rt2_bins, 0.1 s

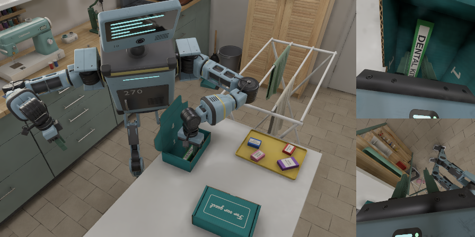R 397 -367 150, -1 24 -97, -94 -33 -8, 38. L 420 188 18, 0 0 -100, -62 -78 0, 27. Base. Camera 1296 24 998, -75 9 -66, 16 99 -4

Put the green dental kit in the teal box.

0 128 128 128 128 128 128 167 128 128 128 128 128 128 175 128 128 128
